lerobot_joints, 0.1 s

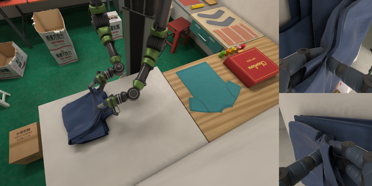R joints -54 2 69 -87 -83 -66, 481 -24 94, 64 -30 -71, -57 43 -70, 1, tips 0 -7 142, 12 11 145, -12 11 145. L joints 5 -3 76 99 -48 77, 559 101 98, 47 -53 -71, 57 -42 70, 0, tips 0 6 141, 12 -10 145, -12 -9 145. Torso joints 758. Base. Camera 733 429 865, -46 -20 -87, -48 87 5
{"right_j1.pos": -53.6, "right_j2.pos": 2.2, "right_j3.pos": 69.2, "right_j4.pos": -87.0, "right_j5.pos": -82.8, "right_j6.pos": -65.9, "right_grip.pos": 1, "right_thumb_x.pos": 0.0, "right_thumb_y.pos": -7.0, "right_thumb_z.pos": 142.0, "right_index_x.pos": 11.5, "right_index_y.pos": 10.6, "right_index_z.pos": 144.9, "right_middle_x.pos": -11.5, "right_middle_y.pos": 11.1, "right_middle_z.pos": 145.3, "left_j1.pos": 4.7, "left_j2.pos": -3.1, "left_j3.pos": 75.9, "left_j4.pos": 98.9, "left_j5.pos": -48.0, "left_j6.pos": 77.2, "left_grip.pos": 0, "left_thumb_x.pos": 0.0, "left_thumb_y.pos": 6.2, "left_thumb_z.pos": 141.1, "left_index_x.pos": 11.5, "left_index_y.pos": -9.5, "left_index_z.pos": 144.6, "left_middle_x.pos": -11.5, "left_middle_y.pos": -8.7, "left_middle_z.pos": 144.8, "t1.pos": 758.5, "forward.pos": 0.0, "left.pos": 0.0, "turn_left.pos": 0.0}

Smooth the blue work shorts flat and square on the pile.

{"right_j1.pos": -55.6, "right_j2.pos": 3.9, "right_j3.pos": 63.4, "right_j4.pos": -87.1, "right_j5.pos": -84.6, "right_j6.pos": -61.8, "right_grip.pos": 0, "right_thumb_x.pos": 0.0, "right_thumb_y.pos": 15.4, "right_thumb_z.pos": 128.6, "right_index_x.pos": 11.5, "right_index_y.pos": -9.1, "right_index_z.pos": 135.0, "right_middle_x.pos": -11.5, "right_middle_y.pos": -8.9, "right_middle_z.pos": 135.0, "left_j1.pos": 6.3, "left_j2.pos": -3.0, "left_j3.pos": 71.5, "left_j4.pos": 102.5, "left_j5.pos": -50.5, "left_j6.pos": 71.2, "left_grip.pos": 0, "left_thumb_x.pos": 0.0, "left_thumb_y.pos": -14.1, "left_thumb_z.pos": 129.2, "left_index_x.pos": 11.5, "left_index_y.pos": 9.5, "left_index_z.pos": 135.4, "left_middle_x.pos": -11.5, "left_middle_y.pos": 10.2, "left_middle_z.pos": 134.9, "t1.pos": 758.5, "forward.pos": 0.1, "left.pos": -0.1, "turn_left.pos": 0.0}
